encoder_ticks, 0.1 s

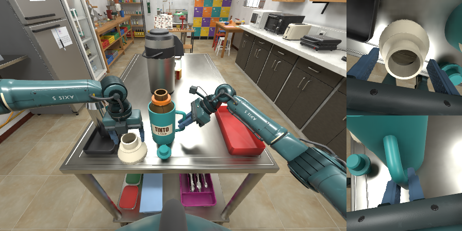R joints 54 25 -48 78 -92 75 -52, 540 -34 977, 2 71 -70, 100 -2 0, 14. L joints 97 40 -104 104 -88 79 69, 454 161 981, 1 0 -100, 11 -99 0, 85. Torso joints 445. Base. Head 0 40. Camera 114 0 1382, 76 0 -65, 0 -100 0
2664,2328,1500,2938,999,2904,1453,14,3149,2505,861,3227,1050,2945,2833,85,445,0,0,2048,2048,2505

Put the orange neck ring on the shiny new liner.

2664,2328,1500,2938,999,2904,1454,7,3181,2513,881,3241,1070,2974,2829,87,445,0,0,2048,2047,2503
